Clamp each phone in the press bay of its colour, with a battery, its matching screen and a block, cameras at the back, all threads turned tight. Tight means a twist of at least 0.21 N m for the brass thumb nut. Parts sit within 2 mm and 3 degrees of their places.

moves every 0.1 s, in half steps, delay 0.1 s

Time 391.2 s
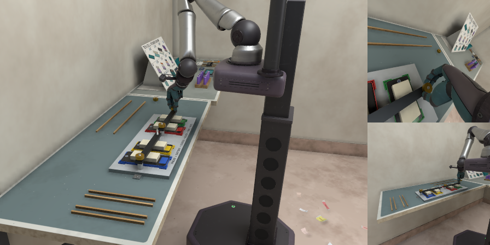C523 R489630596500600500465500594020t515529624i523563625m506564625r490543556l478541551e503506620

R503498504500554500500
R503498504500554500500
R503498504500556500500
R503498504500556500500
R503498504500546500500
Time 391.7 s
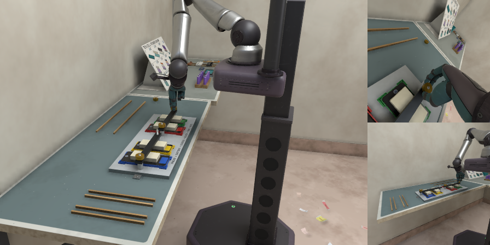C523 R489630596501600500501500600020t515529624i523563625m506564625r490543556l478541551e501509620

R503498504500530500500
hold
hold
hold
hold
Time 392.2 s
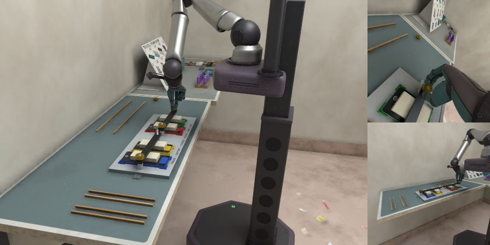C523 R489630596501600500514500599020t515529624i523563625m506564625r490543556l478541551e501510621

R503498504500518500500e504510507
R503498504500534500500
R505498503500548500500
R505498503500552502500
R505498503500554502500
R505498503500554500500
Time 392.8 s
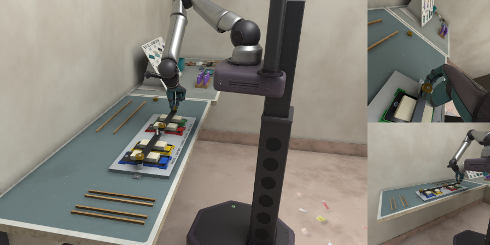C523 R489630596500600500537500593020t515529624i523563625m506564625r490543556l478541551e501512622

R505498503500554500500e507518517
R505498503500554500500
R505498503500556500500
R505498503500556500500
R505498503500556500500
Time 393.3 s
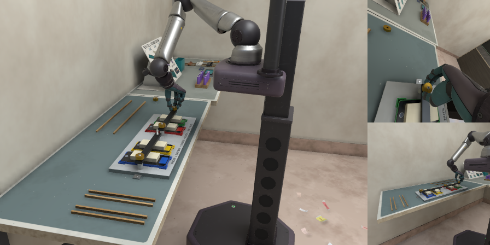C523 R489630596500600500567500574020t515529624i523563625m506564625r490543556l478541551e503515626

R505498503500556500500
R504498501500554500500
R504498501500554500500
R504498501500554500500
R504498501500556500500e521516522
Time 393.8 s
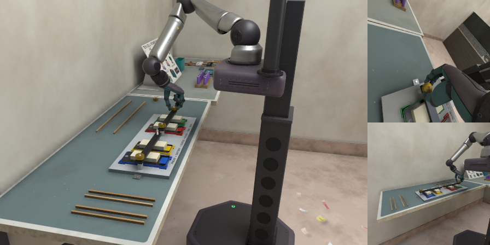C523 R489630596500600500589500545020t515529624i523563625m506564625r490543556l478541551e505517629

R504498501500556500500
R504498501500556500500
R504498501500554500500
R504498501500554500500
R504498501500554500500
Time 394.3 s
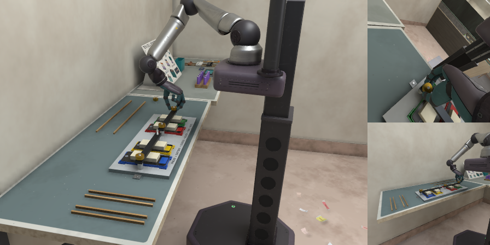C523 R489630596500600500600500510020t514529624i523563625m506564625r490543556l478541551e510519633

R506498501500556500500
R504498499500556500500
R504498499500556500500
R504498499500556500500
R504498499500556500500
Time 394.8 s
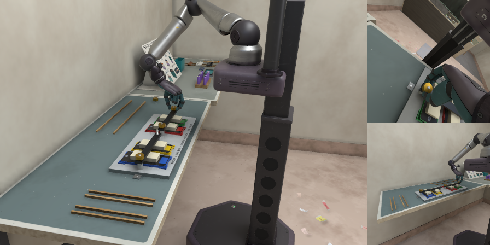C523 R489630596501600500596500473020t514529624i523563625m506564625r490543556l478541551e516520637

R504498499500554500500e542506526
R504498499500552500500
R504498499500538500500
hold
hold
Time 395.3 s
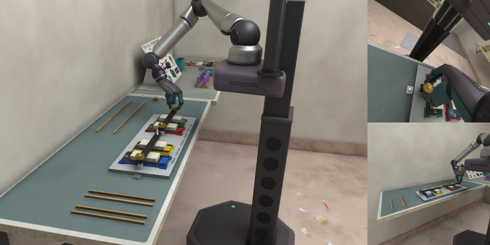C523 R489630596501600500583500444020t514529624i523563625m506565625r490543556l478541551e522521641

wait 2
Rt504525491i499489497m500488495
Rt501509498i500496499m500496499
Rt500499500i500501500m500501500
Rt500497500i499503500m500503500
Rt500496500i499505500m500505500
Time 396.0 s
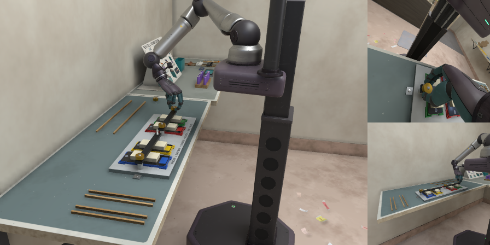C523 R490630596501600500581499442024t514526624i524564625m506566625r490543556l478541551e522521641

Rt501492499i500510500m500509500r500498504l500500503
Rt501493500m500506500r500499503l500499503
Rt501496500r500498506l501498506
R502498500500496502500t501500500r500500504
R502498500500466502500t500501500m501501500r500500504l500500503
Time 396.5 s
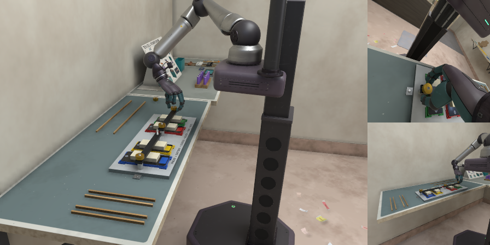C523 R490630596501600500581499442041t515518624i523574625m506574625r490541561l479540556e522521641

R502498500500432500500r500500502l500500502
R500500500500402500500r500500502l500500502
R498500500500390500500
R498500500500384500500r500499501
R500498500500384500500r500499501
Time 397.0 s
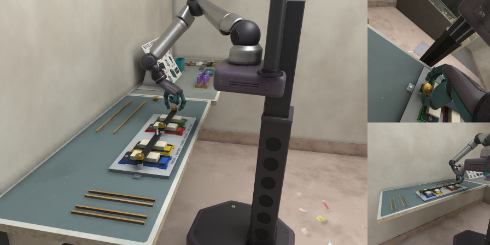C523 R490630596500600500598500481040t515519624i524574625m507575625r490541565l478539559e514520637

R500498500502384500500
R500498498502384500500e454482454
R500498498502384498500
R500498498500384498500
R500498498500384500500
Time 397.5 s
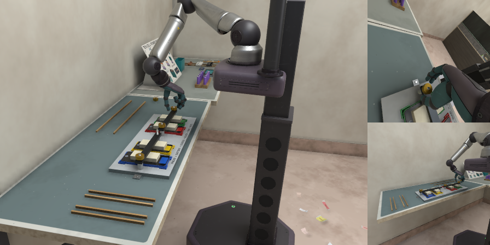C523 R489630596500600500578500563040t515519624i524574625m507575625r490540566l478539559e503515626

R500498498500384500500e486472470
R502498498500382500500
R502498498500384500500
R502498498500384500500e505470487
R501498496500384500500
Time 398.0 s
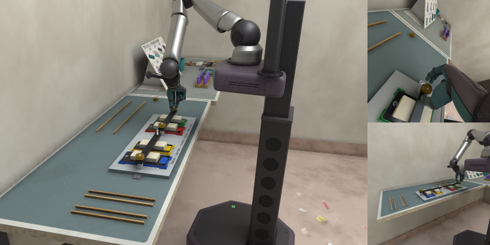C523 R489630596501600500509500600040t515519624i524574625m507575625r490540566l478539559e502509621

R501498496500384500500
R503498495500382500500e531468510
R504498497500382500500
R504498497498384500500
R504498497498384500500
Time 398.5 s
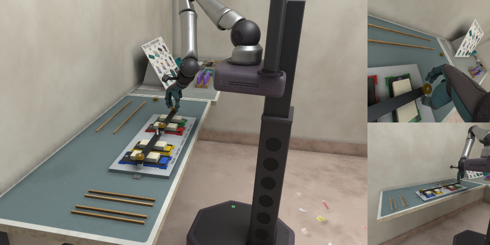C523 R489630596501600501435500576040t515519624i524574625m507575625r490540566l478539559e508502622

R503498495498384500500e581466539
R505498497498382502500
R506498499500388502500
R507500503500418502500
R507500505500452500500
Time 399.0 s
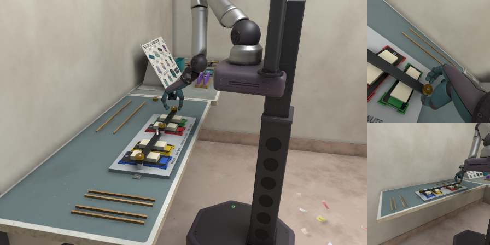C523 R489629595500600500400500509040t515519624i524574625m507575625r490540566l478539559e523496629

R503500504500480500500
hold
hold
hold
R489498484
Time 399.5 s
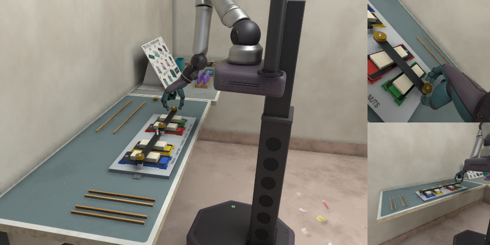C523 R489630596501600500400501495040t515519624i524574625m507575625r490540566l478539559e526496631

R476498472
R455500470
R443500481
R440498504
R446498527t499505500
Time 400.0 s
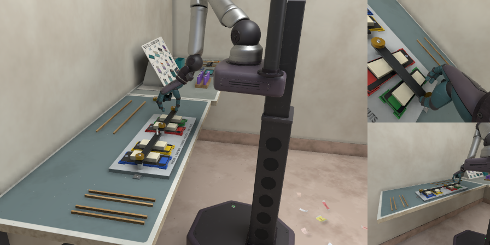C523 R482630591501600500400501495046t518514625i524574625m507575625r490540566l478539559e518496626

R471498547t497507500
R499498555t492508499
R532498547t490503499
R553500530t488497500
R562500502t490492501
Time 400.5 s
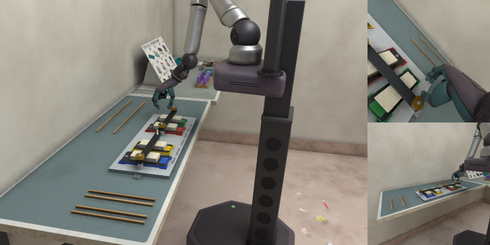C523 R480629599500600500400500496029t515531622i524574625m507575625r490540566l478539559e524495629

R556502476t494488502
R530502457t500488502e485510499
R502500449t503492501
R483500444t505496501
R469498449t506499500
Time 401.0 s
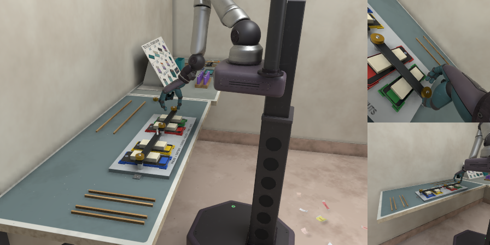C523 R486630593500600500400500495046t510513625i524574625m507575625r490540566l478539559e522496628

R448498474t505503500
R430498508t503504500
R442498555t501504500
R475498587
R530498586t500502500
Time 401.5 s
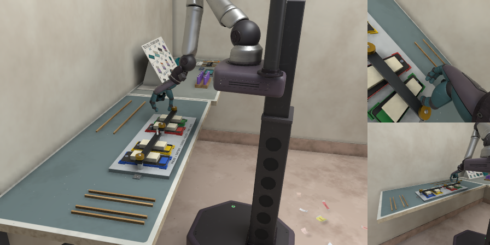C523 R476630593501600500400501495042t515518625i524574625m507575625r490540566l478539559e516496624

R575498560
R589498504e560506535
R575500458
R547500450
R523500465
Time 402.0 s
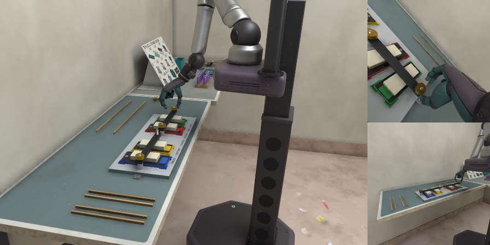C523 R488629597500600500400500495041t515519625i524574625m507575625r490540566l478539559e528496632

hold
hold
hold
hold
Rt500506500i500496501m500496501
hold
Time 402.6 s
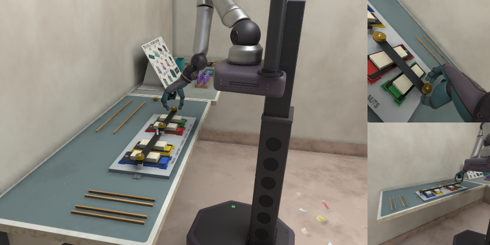C523 R489629596500600500400500495040t515519625i524574625m507575625r490540566l478539559e527496632

Rt500505500i500496500m500495500
Rt500505500i500494500m500494500
Rt500505500i500494500m500494500
Rt500500499i500494500m500494500
Ri500494499m500494499
